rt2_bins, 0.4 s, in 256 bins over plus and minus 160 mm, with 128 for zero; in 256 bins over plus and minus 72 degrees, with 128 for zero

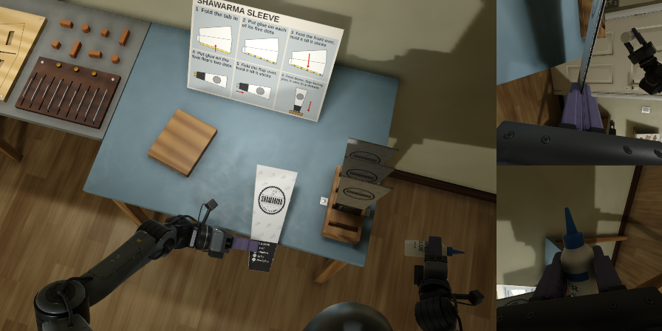R 411 -405 914, 78 -32 -54, -60 -14 -78, 39. L 447 44 826, -13 -94 -30, -36 -24 90, 2. Base. Camera 205 59 2091, 35 -1 -94, -3 -100 0

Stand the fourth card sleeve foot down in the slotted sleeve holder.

0 128 128 128 128 128 128 252 132 122 153 122 88 136 255 128 128 128
